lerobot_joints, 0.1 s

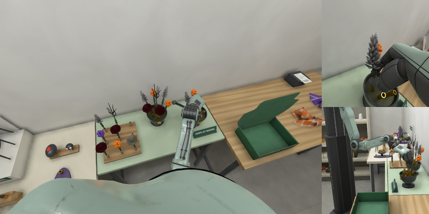R joints -19 10 98 -9 -55 34, 682 203 177, 27 28 -92, 96 -16 23, 0, tips 20 42 148, 21 69 150, 8 54 78, -14 50 69. Torso joints 744. Base. Head 33 53. Camera 92 40 936, 50 33 -80, 55 -84 0
{"j1.pos": -18.5, "j2.pos": 9.9, "j3.pos": 98.1, "j4.pos": -9.4, "j5.pos": -55.3, "j6.pos": 33.8, "grip.pos": 0, "thumb_x.pos": 20.4, "thumb_y.pos": 42.4, "thumb_z.pos": 148.2, "index_x.pos": 21.4, "index_y.pos": 69.2, "index_z.pos": 150.5, "middle_x.pos": 7.9, "middle_y.pos": 53.8, "middle_z.pos": 77.7, "ring_x.pos": -13.6, "ring_y.pos": 50.4, "ring_z.pos": 69.3, "t1.pos": 744.2, "forward.pos": 0.0, "left.pos": 0.0, "turn_left.pos": 0.0, "pan.pos": 33.1, "tilt.pos": 53.0}

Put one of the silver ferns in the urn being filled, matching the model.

{"j1.pos": -18.3, "j2.pos": 9.8, "j3.pos": 97.7, "j4.pos": -9.3, "j5.pos": -54.8, "j6.pos": 33.8, "grip.pos": 0, "thumb_x.pos": 20.4, "thumb_y.pos": 42.4, "thumb_z.pos": 148.2, "index_x.pos": 21.5, "index_y.pos": 68.7, "index_z.pos": 150.4, "middle_x.pos": 7.9, "middle_y.pos": 53.8, "middle_z.pos": 77.6, "ring_x.pos": -13.6, "ring_y.pos": 50.0, "ring_z.pos": 69.8, "t1.pos": 744.2, "forward.pos": 0.3, "left.pos": 0.0, "turn_left.pos": 0.0, "pan.pos": 33.0, "tilt.pos": 53.0}
